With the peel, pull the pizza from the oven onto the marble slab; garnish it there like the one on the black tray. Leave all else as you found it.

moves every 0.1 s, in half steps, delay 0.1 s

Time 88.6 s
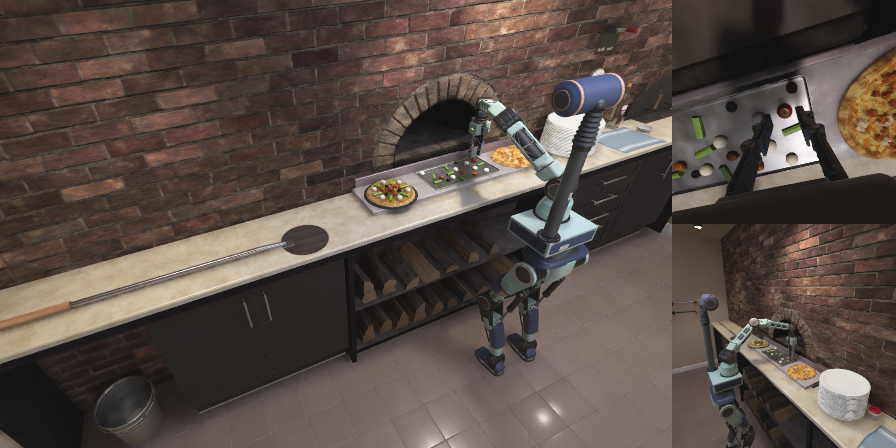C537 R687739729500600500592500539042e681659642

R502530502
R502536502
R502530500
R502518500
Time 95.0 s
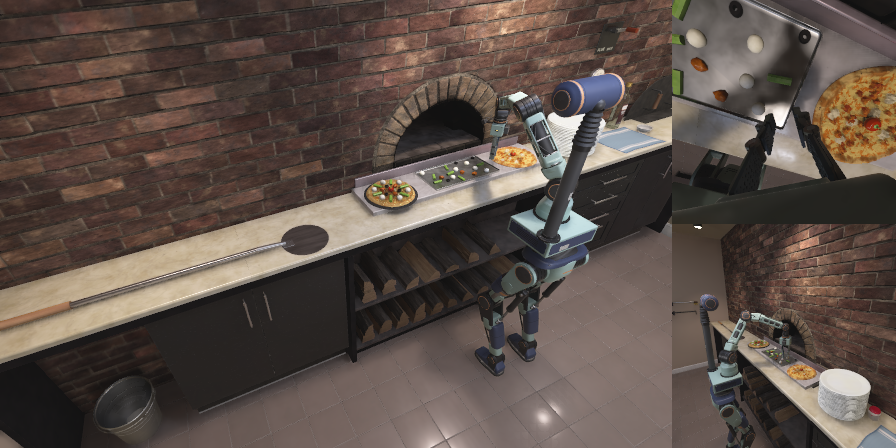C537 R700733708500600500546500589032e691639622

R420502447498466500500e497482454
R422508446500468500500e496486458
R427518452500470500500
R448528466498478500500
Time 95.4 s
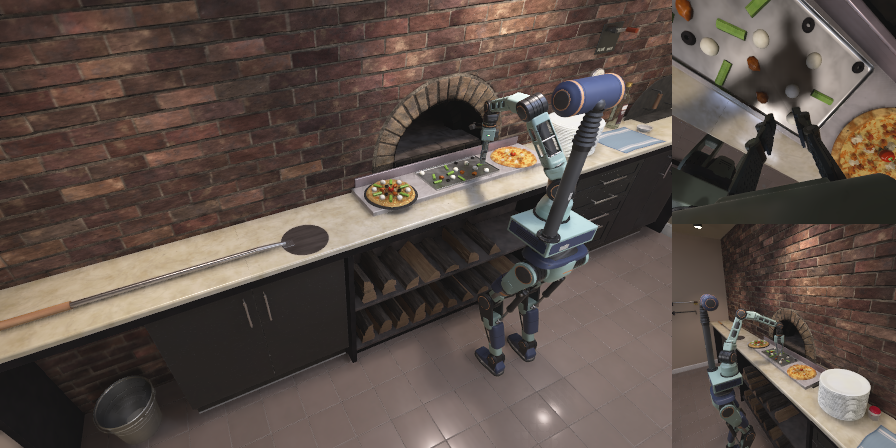C537 R683734697500600501522499598032e690636613

R472532481498486502500
R489522494
R498506498500498500500
R500500500
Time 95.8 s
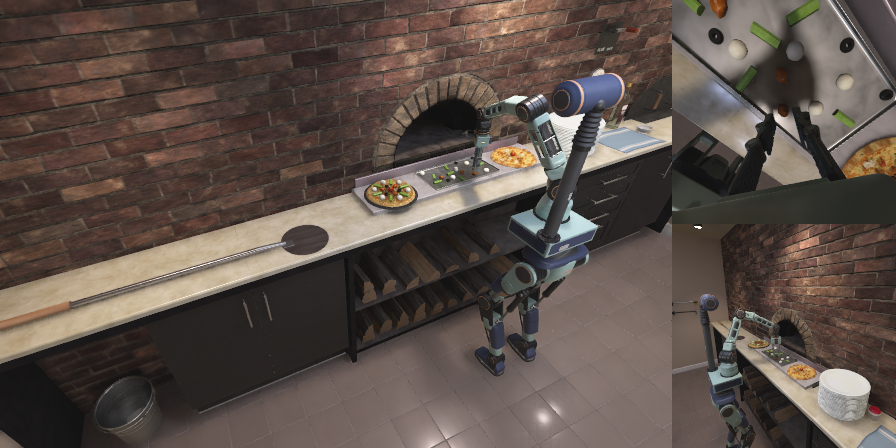C537 R677740693500600500512500599032e689636613

hold
R500502500
R500516500
R498534498500498500500
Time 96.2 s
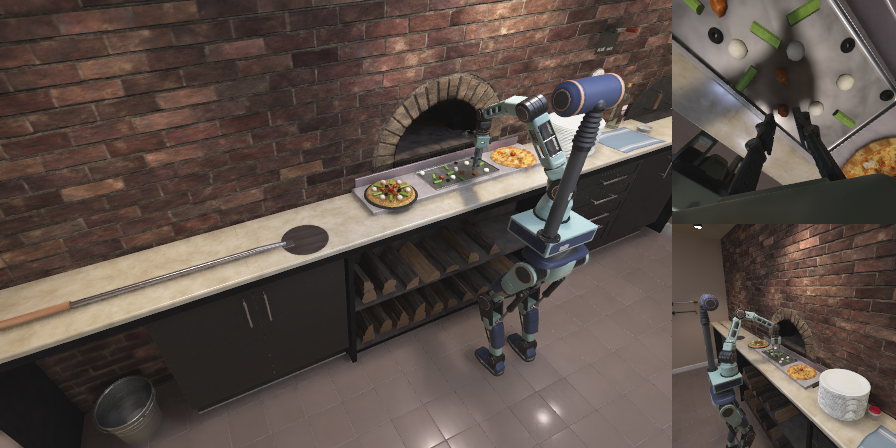C537 R677740693500600500512500599032e688636613

R498538498
R500532500500498500500
R502520500
R500510500
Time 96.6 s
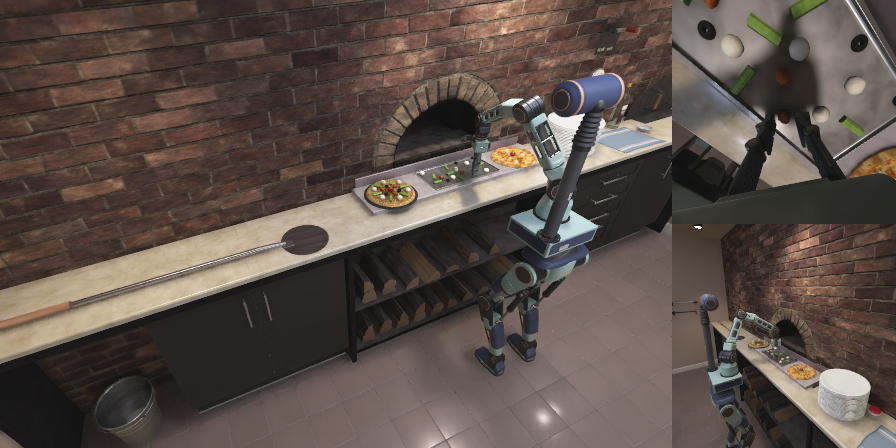C537 R677748693500600500511500599032e686638615

hold
hold
R500498500500500500485
hold
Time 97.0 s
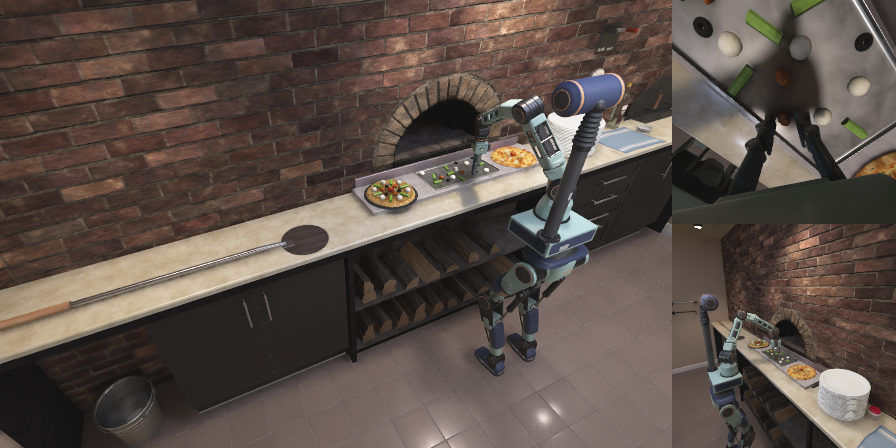C537 R677748693500600500511500599032e686638615

hold
hold
hold
hold
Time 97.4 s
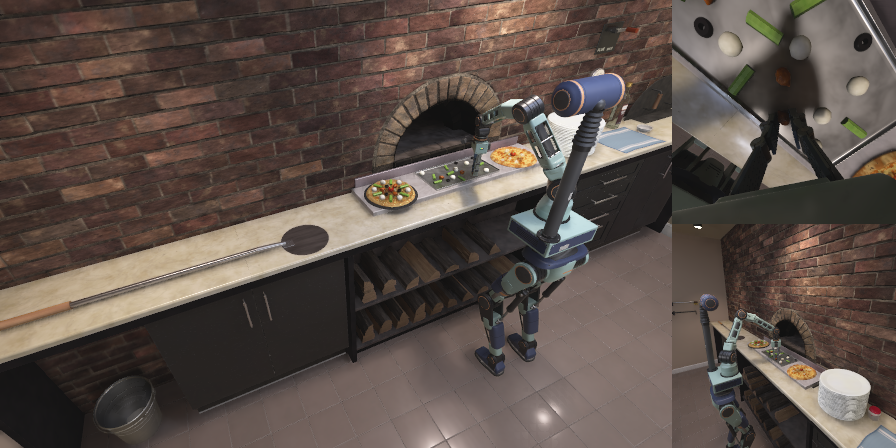C537 R677748693500600500511500599020e686638615

R502482502
R507458505500498500500e510492490
R524438518500492500500e520488496
R543434532498486500500e526488509
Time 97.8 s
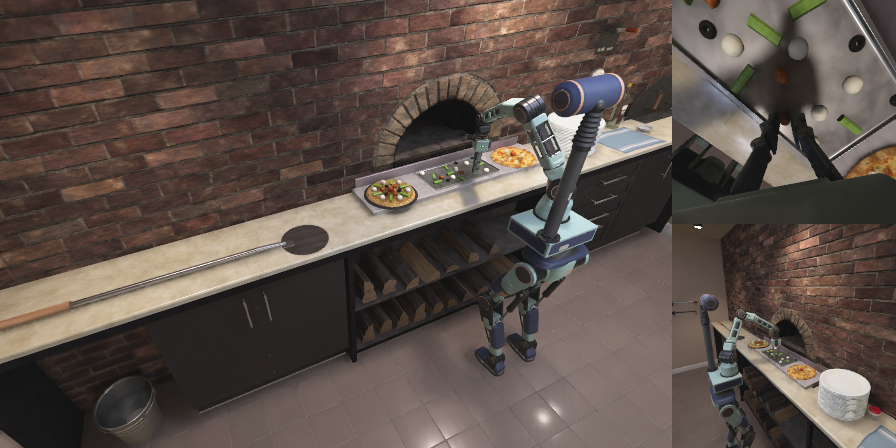C537 R678742693500600500509500600020e689636614

R567452550498482500500e526496529
R583478559500478500500e521508545
R589494566500476500500e519516553
R591500565500476500500e520520559
